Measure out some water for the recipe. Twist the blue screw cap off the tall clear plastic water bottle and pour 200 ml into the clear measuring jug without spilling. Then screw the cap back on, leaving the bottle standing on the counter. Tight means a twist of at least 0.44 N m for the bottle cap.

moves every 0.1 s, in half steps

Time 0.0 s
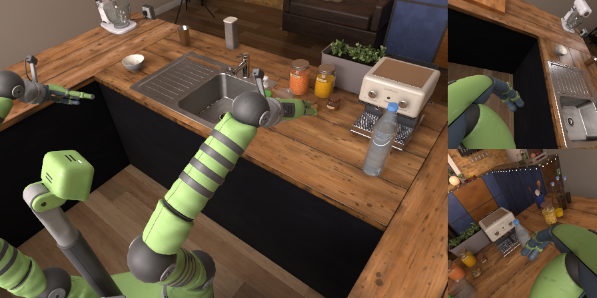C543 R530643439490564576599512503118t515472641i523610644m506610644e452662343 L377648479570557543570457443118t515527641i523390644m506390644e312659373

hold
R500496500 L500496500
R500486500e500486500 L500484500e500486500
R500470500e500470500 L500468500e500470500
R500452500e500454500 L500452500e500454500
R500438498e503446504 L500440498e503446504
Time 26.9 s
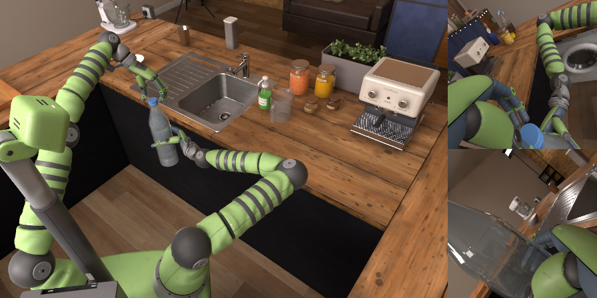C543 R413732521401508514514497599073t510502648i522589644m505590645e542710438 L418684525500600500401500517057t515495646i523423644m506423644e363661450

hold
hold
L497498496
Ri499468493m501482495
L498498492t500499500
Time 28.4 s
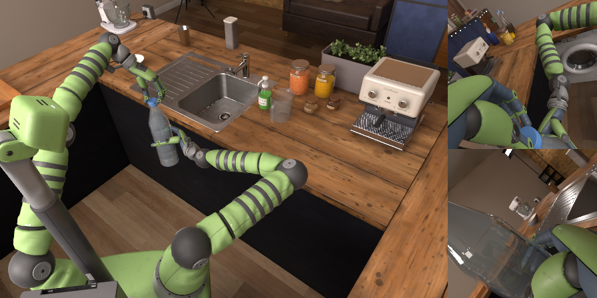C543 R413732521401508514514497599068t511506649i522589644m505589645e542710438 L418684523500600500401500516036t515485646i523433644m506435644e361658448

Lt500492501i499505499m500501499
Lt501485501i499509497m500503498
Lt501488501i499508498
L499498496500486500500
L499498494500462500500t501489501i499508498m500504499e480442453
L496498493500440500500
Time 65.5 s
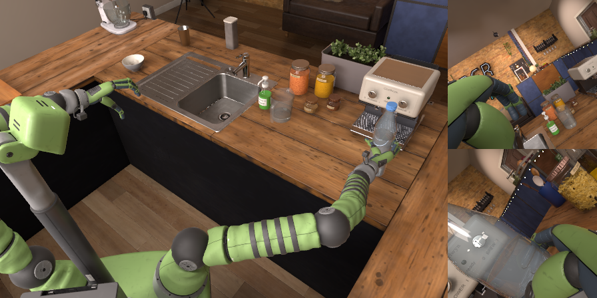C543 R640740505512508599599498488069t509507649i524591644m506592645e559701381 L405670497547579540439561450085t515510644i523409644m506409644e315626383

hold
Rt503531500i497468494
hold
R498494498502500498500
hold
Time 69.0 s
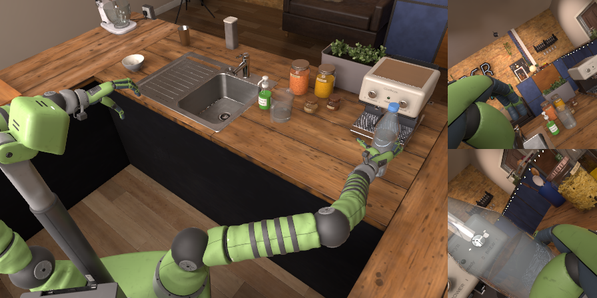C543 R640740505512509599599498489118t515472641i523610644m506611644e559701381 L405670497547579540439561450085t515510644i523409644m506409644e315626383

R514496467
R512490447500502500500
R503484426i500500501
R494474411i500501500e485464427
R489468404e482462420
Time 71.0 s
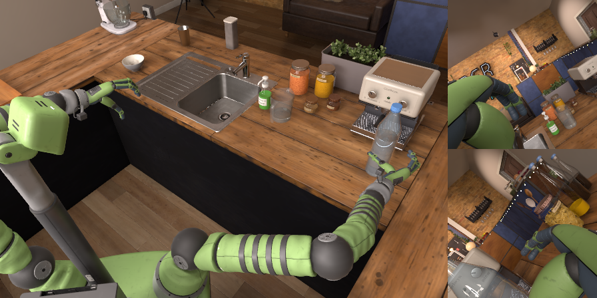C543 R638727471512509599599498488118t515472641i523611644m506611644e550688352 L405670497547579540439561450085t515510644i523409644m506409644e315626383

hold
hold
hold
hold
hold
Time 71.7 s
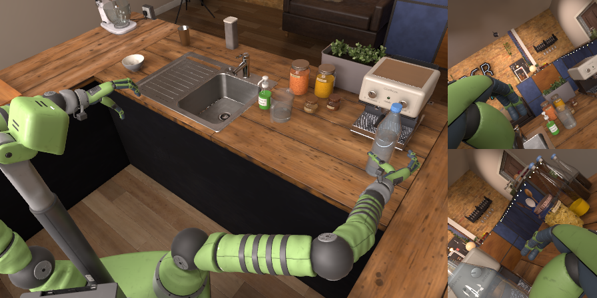C543 R638727471512509599599498488118t515472641i523611644m506611644e550688352 L405670497547579540439561450085t515510644i523409644m506409644e315626383

done
